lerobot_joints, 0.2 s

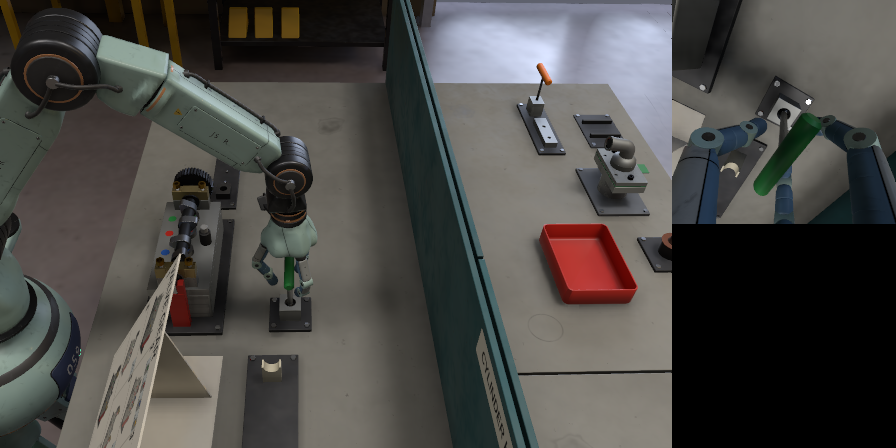R joints -4 23 100 -1 49 6, 484 37 107, 0 -1 -100, 100 -1 0, 45, tips 0 -29 147, 27 16 146, -27 16 146. Torso joints 285. Base. Camera 497 -758 977, 6 73 -68, 100 -6 3
{"j1.pos": -4.5, "j2.pos": 23.2, "j3.pos": 100.4, "j4.pos": -1.1, "j5.pos": 49.4, "j6.pos": 5.8, "grip.pos": 32, "thumb_x.pos": 0.0, "thumb_y.pos": -29.3, "thumb_z.pos": 146.6, "index_x.pos": 27.2, "index_y.pos": 15.9, "index_z.pos": 146.4, "middle_x.pos": -27.1, "middle_y.pos": 15.9, "middle_z.pos": 146.2, "t1.pos": 285.4, "forward.pos": 0.0, "left.pos": 0.0, "turn_left.pos": 0.0}

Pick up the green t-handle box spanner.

{"j1.pos": -4.5, "j2.pos": 23.2, "j3.pos": 100.4, "j4.pos": -1.1, "j5.pos": 49.4, "j6.pos": 5.8, "grip.pos": 27, "thumb_x.pos": 0.0, "thumb_y.pos": -24.3, "thumb_z.pos": 146.6, "index_x.pos": 23.2, "index_y.pos": 13.9, "index_z.pos": 146.4, "middle_x.pos": -24.1, "middle_y.pos": 13.9, "middle_z.pos": 146.2, "t1.pos": 285.4, "forward.pos": 0.0, "left.pos": 0.2, "turn_left.pos": 0.0}
